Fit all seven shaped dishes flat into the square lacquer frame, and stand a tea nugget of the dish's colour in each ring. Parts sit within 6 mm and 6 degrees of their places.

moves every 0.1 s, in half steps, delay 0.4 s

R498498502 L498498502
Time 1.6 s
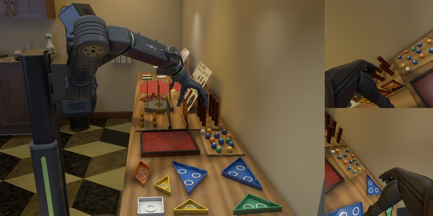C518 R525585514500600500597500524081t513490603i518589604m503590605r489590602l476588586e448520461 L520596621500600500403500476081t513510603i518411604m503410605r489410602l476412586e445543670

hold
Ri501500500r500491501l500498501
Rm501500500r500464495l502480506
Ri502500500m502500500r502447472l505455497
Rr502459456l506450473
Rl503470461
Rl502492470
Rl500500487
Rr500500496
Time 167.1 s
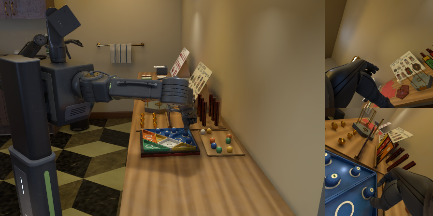C518 R529640585501600505532495595020t512517604i512562605m506536561r492534553l482533547e508569493 L369557682557576530433564463081t513510603i518411604m503410605r489410602l476412586e291589623

R571518436500492498500l500500502
R547520459
R523516479
R509512491
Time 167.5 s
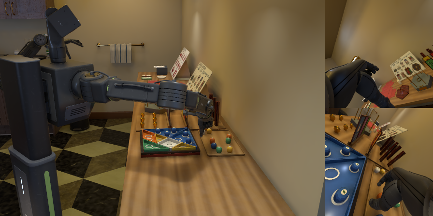C518 R547640570501600505527495596023t513515604i513564605m505537562r492533555l482533548e506571486 L369557682557576531433564463081t513510603i518411604m503410605r489410602l476412586e291589623

R501506496
hold
hold
R498508498
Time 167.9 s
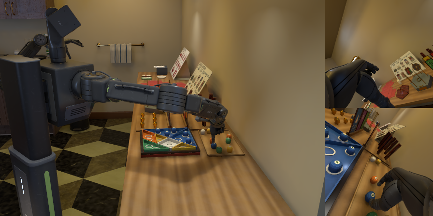C518 R557643561501600505524495597023t513515604i513564605m505537562r492534555l482533550e506573486 L369557682557577531433564463081t513510603i518411604m503410605r489410602l476412586e291589623

R498518500
R498526500
R498528500
R498522498
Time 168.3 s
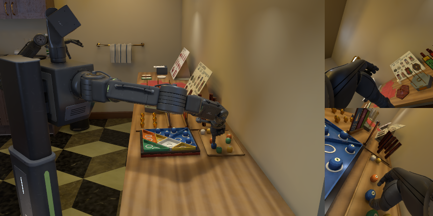C518 R557644561501600505524495597023t513515604i513564605m505537562r492534555l482533550e506574486 L369557682557576531433564463081t513510603i518411604m503410605r489410602l476412586e291589623

R498516498t500503500i500497500
R500508500t500505500i500492500
Ri500495500e503496507
Rt500504500i500495500
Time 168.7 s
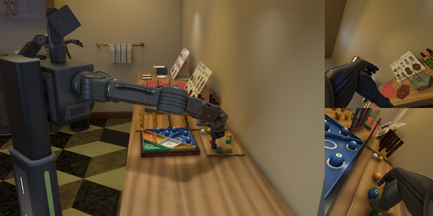C518 R557648561501600505524495597023t513515604i513564605m505537562r492534555l482533550e506575487 L369557682557577531433564463081t513510603i518411604m503410605r489410602l476412586e291589623

Rt500503500i500496500
Rt500503500
R498498498t500501500i500498500
Rt500505499i501494499r500500499l501500499
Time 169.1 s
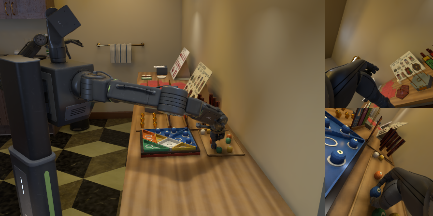C518 R557650561501600505524495597016t513519604i513558605m506537562r492534555l482533550e506576488 L369557682557577531433564463081t513510603i518411604m503410605r489410602l476412586e292589623

Rt501510498i502490497m500500497r500500497l501500498
Ri502490497
R498496498t501511497i501489497r500500497l500500498
R498482498t501512497m500500497l500500498
R496464499r500500498
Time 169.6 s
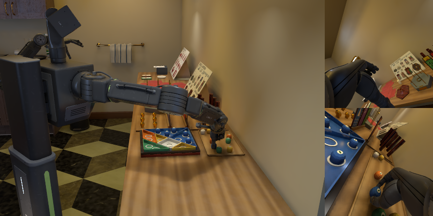C518 R557650561501600505524495597013t513520604i513556606m506537562r492534555l482533550e507575489 L369557682557576531433564463081t513510603i518411604m503410605r489410602l476412586e292589623

R490444502t501511498m500500497r500500498l500500498
R474434508
R442442519m500500498r500500498l500501498
R408460534
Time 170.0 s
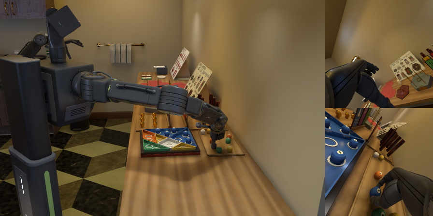C518 R557649561501600505524495597012t513522604i513555605m506537558r492533552l482533547e506575488 L369557682557577531433564463081t513510603i518411604m503410605r489410602l476412586e292589623

R380478544t500511497m500500498r500501498l500501498
R365490550
R365496550e497494491
R374500545e502496500
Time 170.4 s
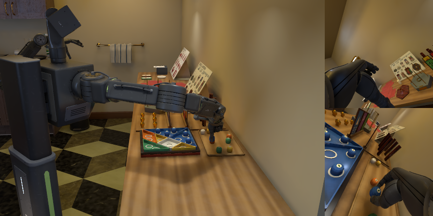C518 R553640562501600505524495597012t513522605i512555605m506537555r492533550l482534545e505572484 L369557682557577531433564463081t513510603i518411604m503410605r489410602l476412586e292589623

R395502536m500501499r499501499l500501500e505496507
R421504528e506498511
R449504516
R472504508
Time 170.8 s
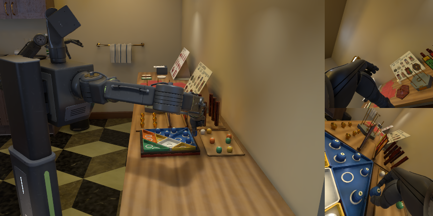C518 R532637570502600504524495597012t513522604i512555605m506537553r492534548l482535543e503571480 L369557682557577531433564463081t513510603i518411604m503410605r489410602l476412586e292589623

R488502502
hold
hold
hold
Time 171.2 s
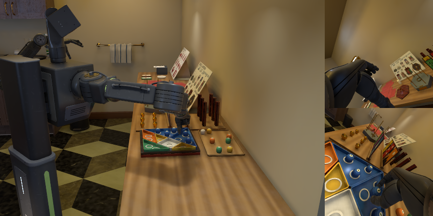C518 R518638576502600505524495597012t513522604i512555605m506538553r491535547l482535543e504570481 L369557682557577530433564463081t513510603i518411604m503410605r489410602l476412586e291589623

R498510500
R498522500
R498532500
R498532498
R498528498
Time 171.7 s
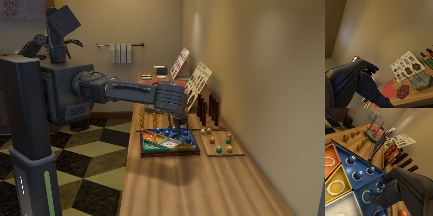C518 R516638576501600505524495597012t513522604i512555605m506538553r491535547l482535543e504570481 L369557682557576531433564463081t513510603i518411604m503410605r489410602l476412586e291589623

R500522498
R500514498
R500508498t500508498i501492498r500501500
Rt500503499i500497499
